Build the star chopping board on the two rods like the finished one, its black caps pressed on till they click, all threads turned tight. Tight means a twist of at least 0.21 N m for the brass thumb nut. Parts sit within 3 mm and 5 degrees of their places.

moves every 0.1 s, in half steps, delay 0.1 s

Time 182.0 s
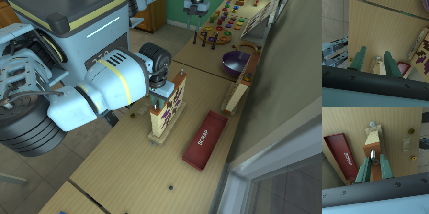C554 R498614338500600499414500551022e442556285 L544598451500600500586500449042e518564520

hold
R500506500502500499478
hold
hold
hold
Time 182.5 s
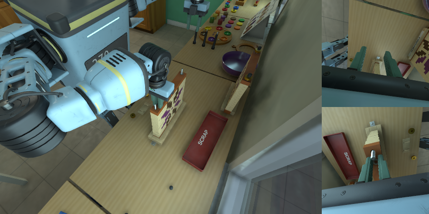C554 R498614338501600500414500551014e441556285 L545598451500600500586500449042e518564520

R500496500
R500482500
R498460496
R496444493
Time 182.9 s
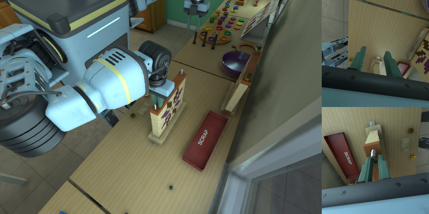C554 R498610338500600500414500551014e441554285 L545598451500600500586500449042e518564520

R493450488
R490474482e483482493
R490494485
hold
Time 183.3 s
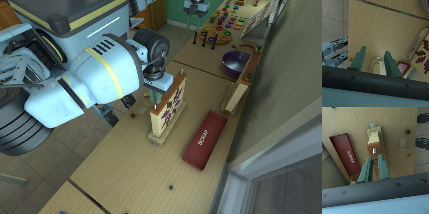C554 R496604335500600500414500551014e437551283 L545598451500600500586500449042e518565520

R499500498
hold
hold
R493508488
R487514480
